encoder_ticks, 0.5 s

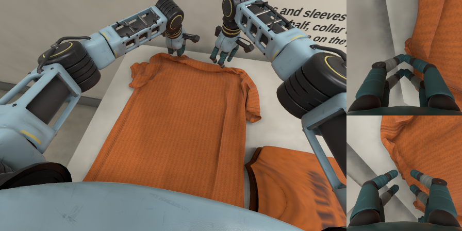R joints 84 -2 -79 29 69 -84 -115, 656 -77 867, 16 -6 -99, -82 55 -17, 24, tips 19 -20 131, 19 20 131, -19 20 131, -19 -20 131. L joints 75 17 -74 57 56 -67 33, 698 109 858, 48 -7 -88, -87 12 -48, 0, tips 18 5 130, 19 -5 131, -19 -5 132, -19 5 131. Torso joints 626. Base. Head 12 60. Camera 120 14 1308, 48 10 -87, 20 -98 0
3004,2023,1151,2383,2838,1093,742,24,19,-20,131,19,20,131,-19,20,131,-19,-20,131,2904,2240,1206,2699,2690,1288,2424,0,18,5,130,19,-5,131,-19,-5,132,-19,5,131,626,0,0,2048,2180,2733

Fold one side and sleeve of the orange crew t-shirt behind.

2986,2067,1146,2446,2821,1152,631,24,19,-21,131,19,20,131,-19,20,131,-19,-20,131,2894,2237,1203,2692,2685,1300,2424,0,18,-14,119,19,26,109,-19,26,110,-19,-26,110,626,0,0,2048,2179,2733
